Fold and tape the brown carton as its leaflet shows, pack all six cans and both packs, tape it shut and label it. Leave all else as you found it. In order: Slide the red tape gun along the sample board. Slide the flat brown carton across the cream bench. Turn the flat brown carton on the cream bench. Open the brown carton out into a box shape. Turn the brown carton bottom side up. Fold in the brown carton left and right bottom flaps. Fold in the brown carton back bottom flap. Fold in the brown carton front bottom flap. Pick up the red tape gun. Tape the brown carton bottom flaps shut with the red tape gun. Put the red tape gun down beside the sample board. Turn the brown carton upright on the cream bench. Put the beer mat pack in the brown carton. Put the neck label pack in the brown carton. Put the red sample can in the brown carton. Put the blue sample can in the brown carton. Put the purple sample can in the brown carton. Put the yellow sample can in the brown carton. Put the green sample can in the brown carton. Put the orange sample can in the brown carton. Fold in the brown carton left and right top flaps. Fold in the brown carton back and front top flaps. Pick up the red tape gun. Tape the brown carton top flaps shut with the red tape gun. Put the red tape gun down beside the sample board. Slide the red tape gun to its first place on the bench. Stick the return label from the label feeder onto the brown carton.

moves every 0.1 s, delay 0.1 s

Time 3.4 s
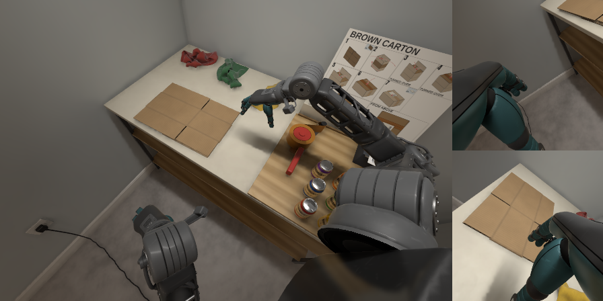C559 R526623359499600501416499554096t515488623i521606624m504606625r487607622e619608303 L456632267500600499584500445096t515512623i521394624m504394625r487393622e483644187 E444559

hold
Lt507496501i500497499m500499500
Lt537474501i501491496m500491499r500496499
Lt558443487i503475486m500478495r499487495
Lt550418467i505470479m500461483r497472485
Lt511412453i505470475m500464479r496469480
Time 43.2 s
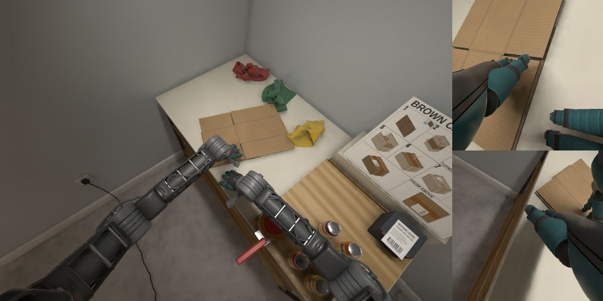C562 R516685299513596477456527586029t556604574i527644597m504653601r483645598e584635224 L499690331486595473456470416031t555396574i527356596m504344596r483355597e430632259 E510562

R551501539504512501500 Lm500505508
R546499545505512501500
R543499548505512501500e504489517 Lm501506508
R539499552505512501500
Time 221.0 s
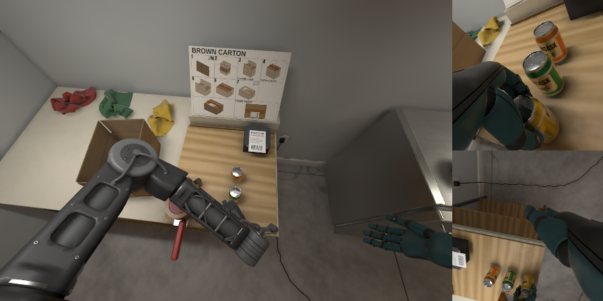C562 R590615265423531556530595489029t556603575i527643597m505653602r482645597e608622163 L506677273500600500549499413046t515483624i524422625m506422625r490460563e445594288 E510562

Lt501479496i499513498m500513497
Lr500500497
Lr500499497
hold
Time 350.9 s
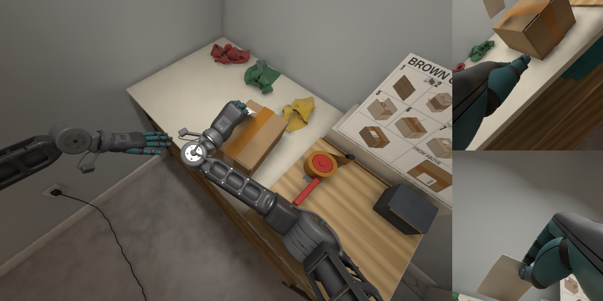C562 R510612347551550570544415528000t515540623i517551624m507545563r490543556e549618254 L432639324499600502409500458028t556396575i526359600m504347602r482356598e359574244 E510562

R499515500497502497500i501491497e499495504 L537486544499517510500
R499516500e501496503 L539484543500518510500e543509560
R499516499e502495504 L540483541499519510500e550502558
R498515497e502495504 L540482539499520511500
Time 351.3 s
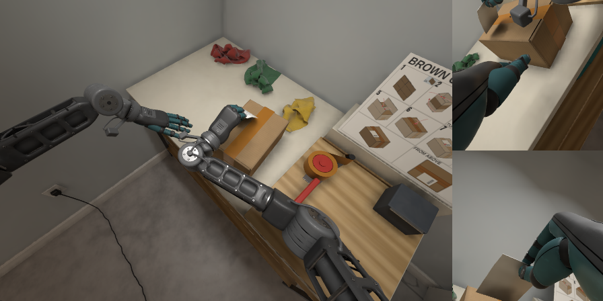C562 R510618347554550568542414530000t516541623i517551625m507545563r490543556e549615256 L445634339487599502403488478028t556396575i526359600m504347602r482356598e376578268 E510562

R497515496e501495504 L541482537499520512500
R496515494e500496503 L543480536500520511500
R495514493e498499501 L544479535500519511500
R495513493 L543479533500517510500
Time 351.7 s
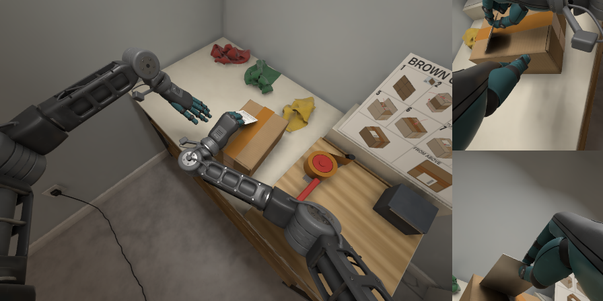C562 R508624345554550568542414530000t516541623i517551625m507545563r490543556e549614257 L461626355474596506404473507028t556396575i526359600m504347602r482356598e403574287 E510562

R495512494 L541479530500515509500
R497509496 L533483524500511506500
R497506498 L525487518500508505500
R498505498 L519490515501506504500
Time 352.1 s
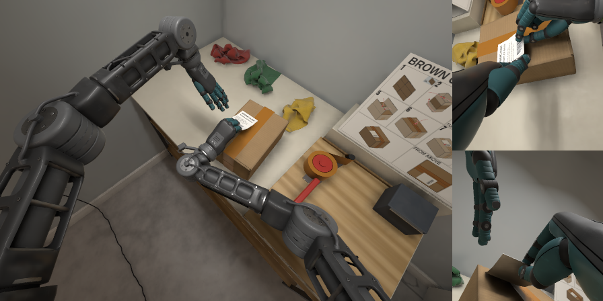C562 R507628343554550568542414530000t516541623i517551625m507545563r490543556e548615256 L475618366465593511410464525028t556396575i526359600m504347602r482356598e432568293 E510562

R498505498 L517491512501505503500
R500506498 L511494508
R499505499 L505497503500501501500e542492491
R498503499
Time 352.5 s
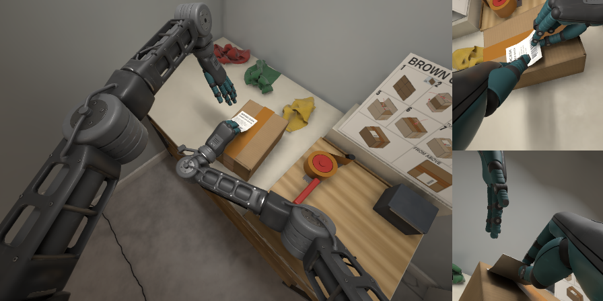C562 R506630342554550568542414530000t515541623i517551625m507545563r490543556e547616255 L481615370463592513413461530028t556396575i526359600m504347602r482356598e453564291 E510562

hold
hold
hold
Ri502490496
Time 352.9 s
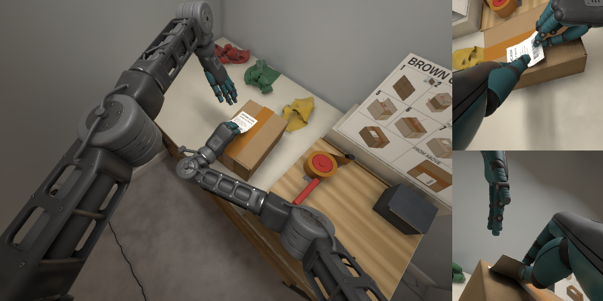C562 R506630342554550568542414530000t515541623i517551625m507545563r490543556e547616255 L481615370463592513413461530028t556396575i526359600m504347602r482356598e455563291 E510562

hold
L505505497500499501500e482506505
R498500500500499500500 L512512493500498501500e469511507
R497500500 L517519487500496500500
R496500501500499500500 L521522485500495500500
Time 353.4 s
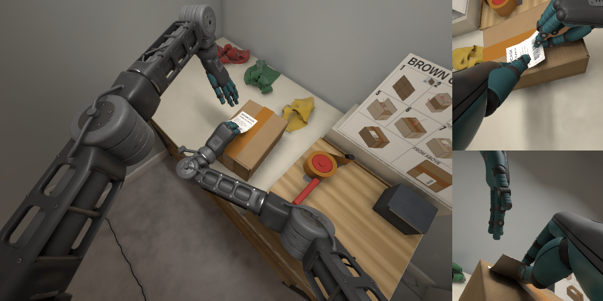C562 R506631342554550568542414530000t515541623i517551625m507545563r490543556e547616255 L485619368461591512413459528028t556396575i526359600m504347602r482356598e446567292 E510562

R496499501500499500500 L519523487500496500500
L514522490500498500500
R498499500500499500500 L507519494500499500500
L502516498
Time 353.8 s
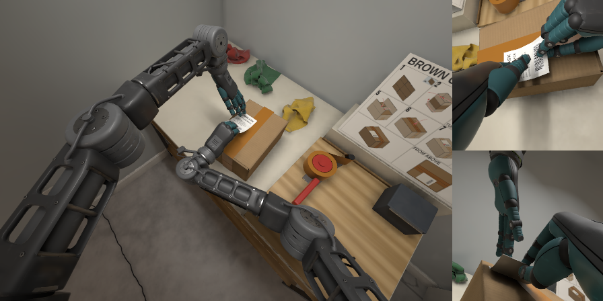C562 R505630342553550568542414531000t515541623i517551625m507545563r490543556e547616255 L492628363460591511412459524028t556396575i526359600m504347602r482356598e443572293 E510562

L498515501
L497514502
L496515502
L497516500
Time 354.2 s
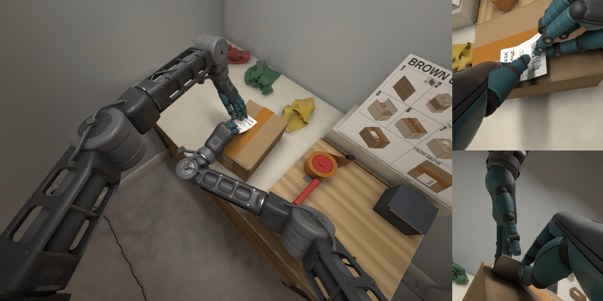C562 R505630343553550569541414531000t516541623i517551625m507545563r490543556e547616255 L491631364463592511411461524029t556396575i526359600m508344598r482356598e443574292 E510562

hold
L499512497
Li501498496m494505507
L500511497i501497496m494506507
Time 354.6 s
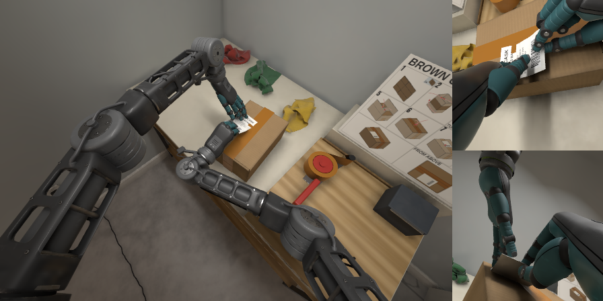C562 R505630343553550569541414531000t516541623i517551625m507545563r490543556e547616255 L491633365466593510410464525031t556396575i526359600m509342596r482356598e442575292 E510562

Li501497495m493507508
Li501497495m492509510
Rt502509497i501491496 Li501497495m492507509
Rt501504499i500496499 Li501498495m491508509
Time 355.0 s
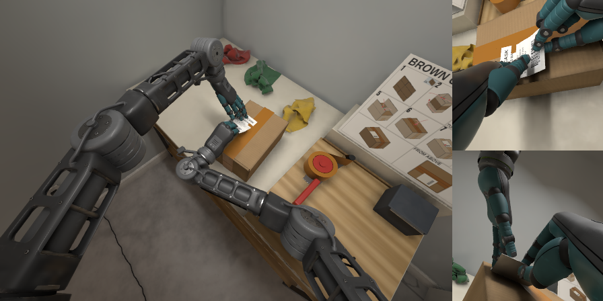C562 R505630343553550569541414531000t516540623i517551625m507545563r490543556e547616255 L491633365467594510410465525031t556396575i527358599m508343596r482356598e443575292 E510562

Rt500499500i500501500 Li501498495m490508510
Rt500497500i500503500 Li500499497m490509511
Rt500495500i500505500 Li500500501m489509511
Rt500488500i499513500m500499504r500498504 Lm489512513
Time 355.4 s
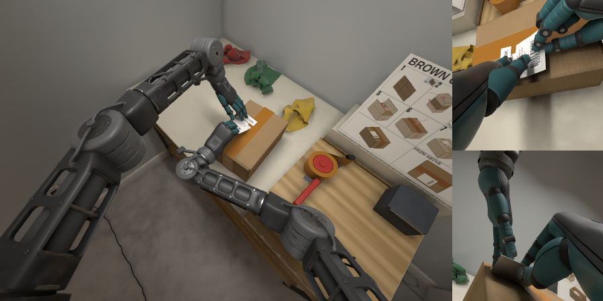C562 R505630343553550569541414531000t516537623i517554625m507545563r490543556e547616255 L491633365467594511410465526032t556396575i527355594m507343597r482356598e442575292 E510562

Rt500487501r500499505 Lm489513514
Rt500487500i499509500m500499508r500499505 Lm489514515
Rt499491500m500500505r500499506 Lm489514514
Ri499502501m500501504
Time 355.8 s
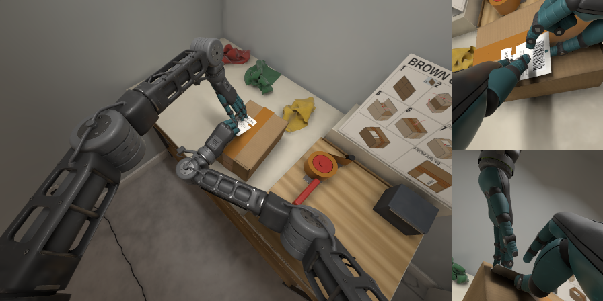C562 R505630343553550569541414531016t515523624i516565625m507543569r490542561e547616255 L491632365467594511410466526031t556396575i527356597m506344599r482356598e442575292 E510562

Rm500500502r500499504 Lm488513512
Rt499499500m500500502 Lm488514513
Rt500501501m500500502 Lm488515514
Rt499502501m500500502 L497511499
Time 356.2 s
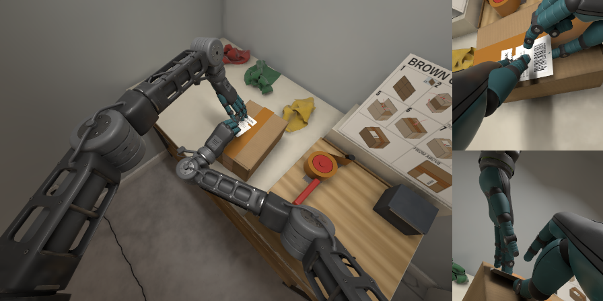C562 R505630343553550569541414531020t515521624i515567626m507544572r490540566e547616255 L491632364468594511410466527030t556396575i527356597m505345600r482356598e442575292 E510562

hold
R499501498t500503500 Lm489516514
R498501496
R497500494t500503500 Lm489516515
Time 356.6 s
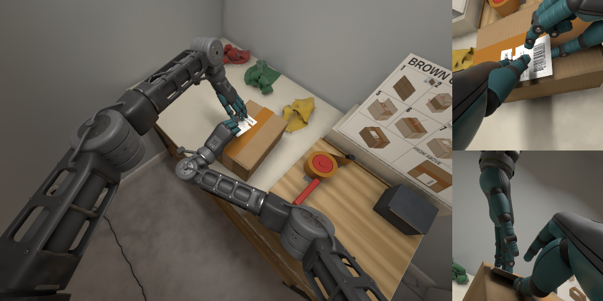C562 R505630342553550569541414531016t515524625i515567626m507544574r490540566e547616255 L491632364468594511410466527030t556396575i527356597m505346601r482356598e442575292 E510562

R494500492 Lm489516515
R492500489t498502499
R490500487
R488499486t497500499 Lm488516514
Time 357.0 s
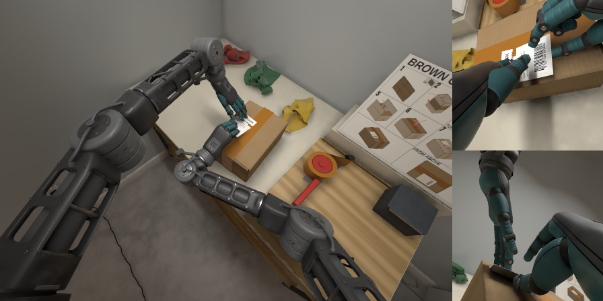C562 R502630339553550569541414531013t515527624i515567626m507544574r490540566e546617254 L491632364468594511410466527030t556396575i527356597m503346601r482356598e442575292 E510562

R491500489t500501500 Lm489516514
R497500495
hold
Lm491517514
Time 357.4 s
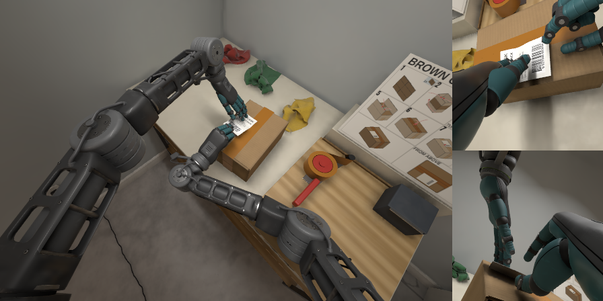C562 R501630337553550569541414531013t515527624i515567626m507544574r490540566e545617254 L492632364468594511410466527030t556396575i527356597m503346602r482356598e442575292 E510562

Lm492517514
hold
hold
R499496491 Lm493517515
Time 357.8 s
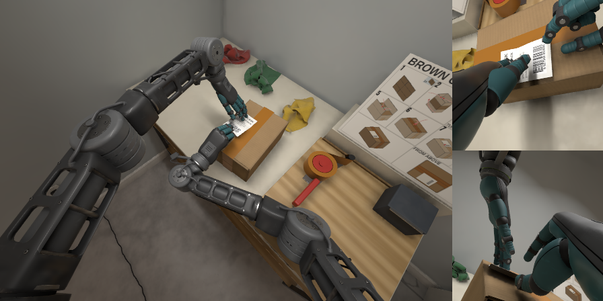C562 R501630337553550569541414531013t515528624i515567626m507544574r490540566e545617254 L492632364468594511410466527030t556396575i527356597m503346601r482356598e442575292 E510562

R498492482 L495511499m493518516
R502486472500498500500 L494511497
R508482468500496500500e528509495 L492511494
R517479466500494500500e536517486 L491511490m495518517
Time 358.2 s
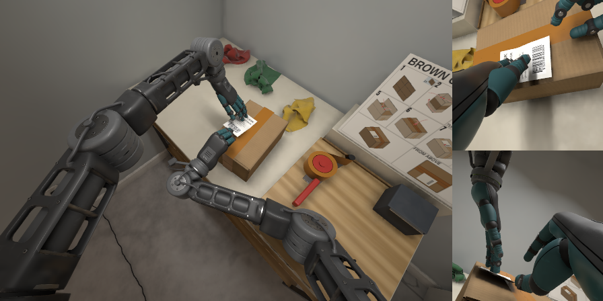C562 R502624326550550571540414532013t515527624i515567626m507544574r490540566e552620253 L491632363467594511410466526030t556396575i527356597m499346601r482356598e439575292 E510562

R522478467500493500500t500494500i500505500e537523477 L488510487m496518517e481500501
R526478468500493500500t500482500i500517500e535524472 L485510484m498518517
R526478471500494500500t500472500i500528500e532522470 L482510481m502518517
R527478473500495499500t500467499i500533498e528519469 L480510479m506518518
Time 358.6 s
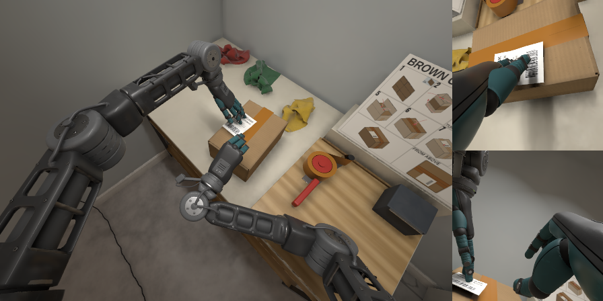C562 R511615315543551575538415536036t515512625i515583626m507544574r490540566e566629242 L488632358466593512410464523030t556396575i527356597m490346600r480356598e427576292 E510562

R526479475500495499500e526518467 L479510478m509517518
R527480475500495500500t500487498e523517465 L480511478m511517518r503499499
R526481476501495500500e521516464 L480511478498501507500m513517517
R523483478501495500500e517512468 L481511479m515518518
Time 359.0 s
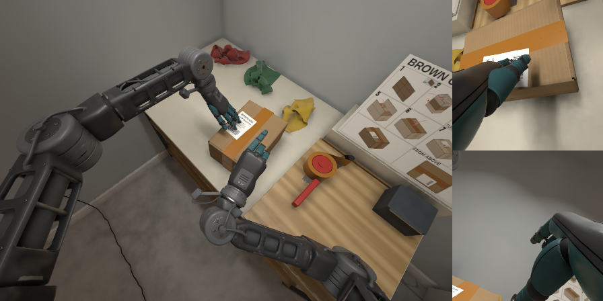C562 R523606305536550578534414539071t515488623i515604624m507544574r490540566e576636229 L482632351466593512409464522029t556396575i527356597m491347601r480356598e416576290 E510562

R518487482500496500500e516506478 L484511482m515518517
R510493489 L494511494m516517516
L503512506m516517515
L511512515m515517515
